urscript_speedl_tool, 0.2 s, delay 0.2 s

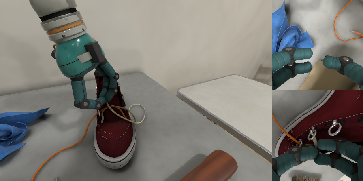R -71 164 234, 24 96 12, 41 -21 89, 0, tips 0 -9 129, 12 8 131, -12 2 129. L -236 108 138, -6 99 15, 79 14 -60, 14, tips 0 16 130, 12 -15 131, -12 -15 131. Base. Head -12 30. Camera 1061, 0 50 86, 100 0 0

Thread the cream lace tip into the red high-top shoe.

speedl(in_tool([0.022, -0.003, -0.001, -0.06, 0.17, -0.03]), a=5) # right
rq_move(255) # right
set_thumb([0.000, 0.000, 0.000]) # right
set_index([0.000, 0.000, 0.000]) # right
set_middle([0.000, 0.000, 0.000]) # right
speedl(in_tool([0.000, 0.000, 0.000, 0.00, 0.00, 0.00]), a=5) # left
rq_move(226) # left
set_thumb([0.000, 0.000, 0.000]) # left
set_index([0.000, 0.000, 0.000]) # left
set_middle([0.000, 0.000, 0.000]) # left
set_base([0.000, 0.000, 0.00])
set_head([0.00, 0.00])
